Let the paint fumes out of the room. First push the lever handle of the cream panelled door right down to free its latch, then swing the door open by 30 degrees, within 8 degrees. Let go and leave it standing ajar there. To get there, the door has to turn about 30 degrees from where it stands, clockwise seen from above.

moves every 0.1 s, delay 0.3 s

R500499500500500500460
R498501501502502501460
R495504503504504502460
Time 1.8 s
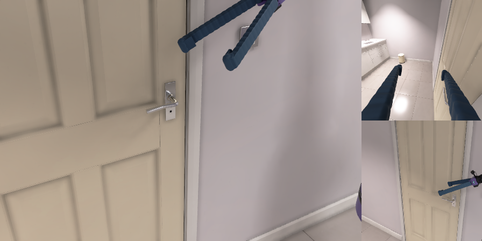C530 R518606529430547446443508582190e654480538

R492507506508507503460
R489511510512510504460
R489513510515510503460
R488514511516509501460
R487515512517509500460
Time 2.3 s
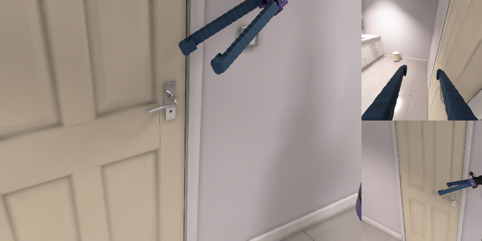C530 R515609531424548456449499586134e655479535

R488515512518508498460
R488516512518507496470
R486517513517506494500
R486518513516505492500
R485519513514505490500
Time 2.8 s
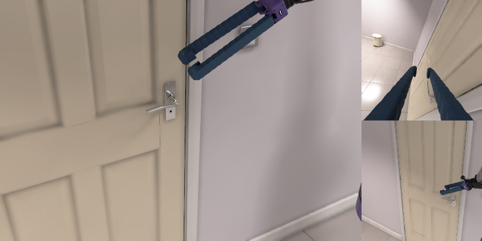C530 R508617536419556483462472588042e659477525

R485521513513505488500
R484522514512505486500
R485520514511505486500
R485519514510505486500
R484518515509506485500
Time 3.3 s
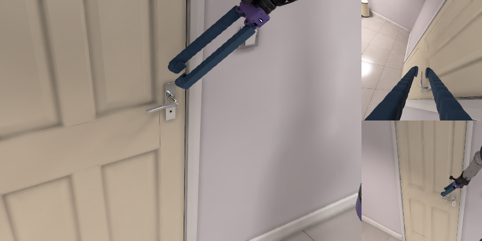C530 R500629543430571507462455581036e652478519

R485519514507506485500
R487520512504505486500
R490518511501505488500
R493513508499504490500
R495510505498502493500
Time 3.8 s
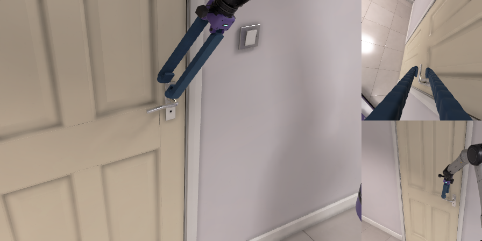C530 R492641550454585525457454578036e630485516

R497506502498501497500
hold
hold
hold
hold
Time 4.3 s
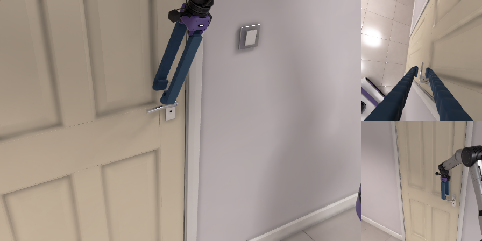C530 R488647553469592525455462581036e615494518

hold
R500498501
R500497501
hold
hold
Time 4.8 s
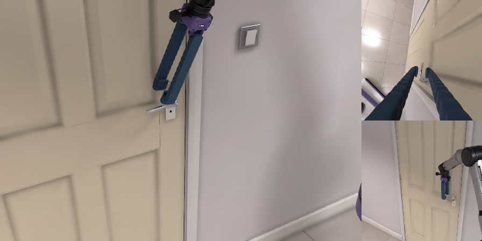C530 R489647553468591525455462581036e615494518

hold
R497508501
R493517502
R489524504
R490525505
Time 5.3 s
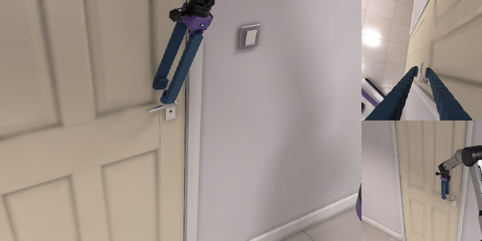C530 R488647553468591525455462581036e615494518

R491525506
R491525506500499500500
R493520506
R495513505
R498506502
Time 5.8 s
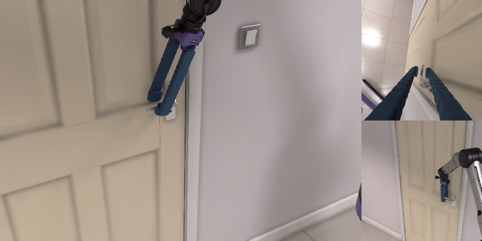C530 R483660555468592525455462581036e606500519

hold
hold
hold
R499500501500500500464
R499501502
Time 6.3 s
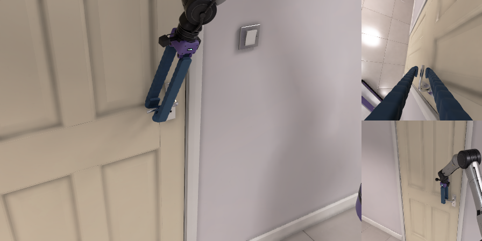C530 R481666557468592525454462580036e601504521

R499502502501500499500
R500504501502499497500
R502510501504496493500
R503516501505494489500
R505520503505493487500
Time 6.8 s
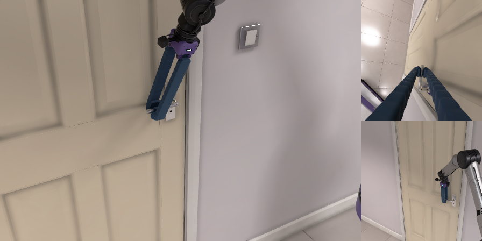C530 R481667557470592526454462580013e600504521

R507521504505492486500
R509521505505491487500
R511520505504491487500
R510516505502492489500
R509511503500494491500
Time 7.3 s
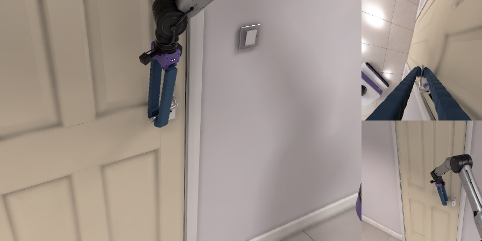C530 R483675558490593535441466574014e587516517

R507506497
R507504492498498498500
R511502480498501499500
R514501469498503498500
R516499457498506500500
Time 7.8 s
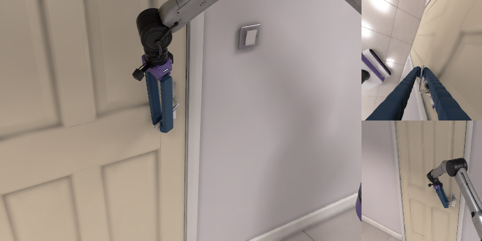C530 R487680560501592540433471568014e578526515

R514497451497507503500
R510494448496508505500
R507492448496509506500
R505489449496510506500
R502487449497511506500
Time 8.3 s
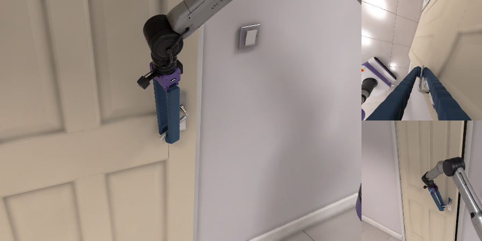C530 R494679540500592539444468576013e582522506

R501486449497511506500
R500486449497511507500
R499484448497510508500
R499484448497510508500
R498485449497511507500
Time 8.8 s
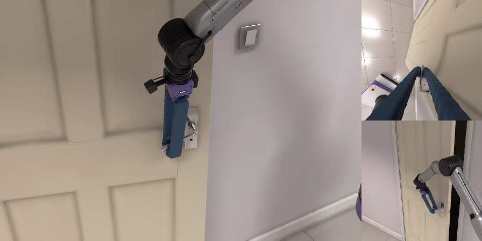C530 R497674513492592537468462587012e591514492

R498485450497510506500
R497488456497508505500
R497491464498506504500
R498493474498503502500
R498495483498501500500
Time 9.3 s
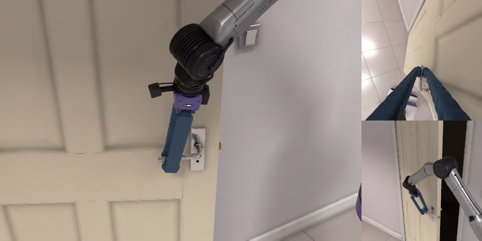C530 R496668486485591538495460592012e597511478

R499496492
hold
hold
R500495501499498499524
R500494500
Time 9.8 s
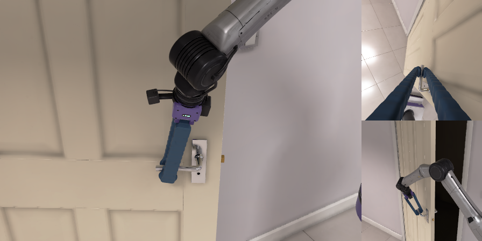C530 R496667475484591539503461592012e598513471

R500493499
R502494499
R503488496
R505478491
R508466485
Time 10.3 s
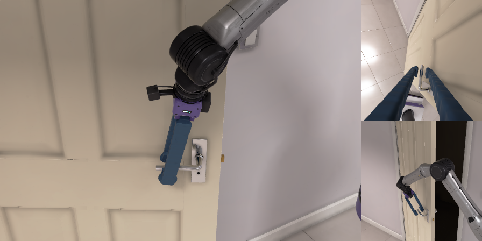C530 R496665475484591538502462592036e598512472

R510461479
R514461473
R517466470
R518474470
R518481472
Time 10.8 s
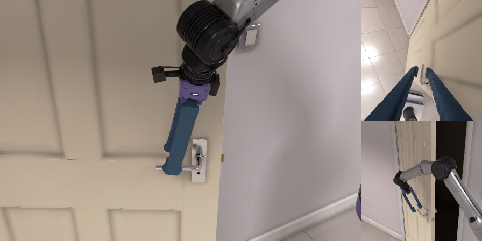C530 R499650467483591538502462593036e605507471

R514488478
R510492485
R505495493
hold
hold
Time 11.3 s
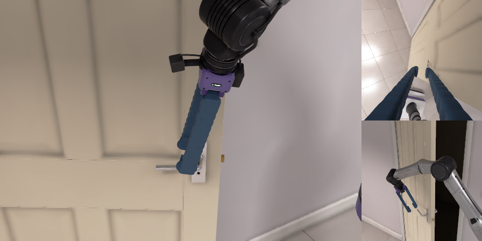C530 R508639453483591538502462592036e613504465

hold
hold
hold
hold
hold
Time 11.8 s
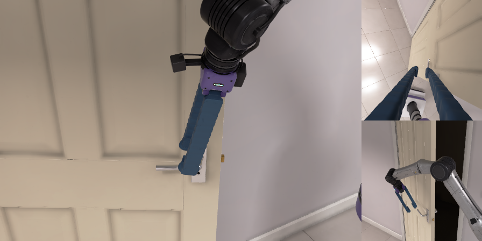C530 R509638452484591538502462592036e613504465

hold
hold
hold
hold
hold
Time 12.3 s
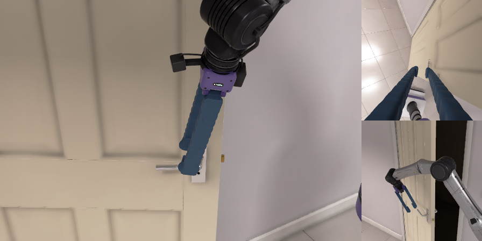C530 R509638452484591538502462592036e613504465

hold
hold
hold
hold
hold
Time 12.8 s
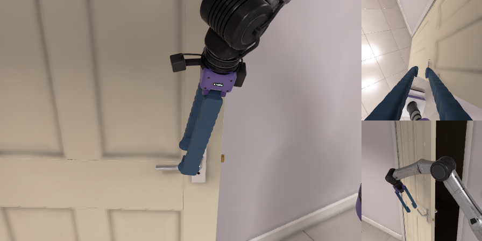C530 R509638452484591538502462592036e613504465

done
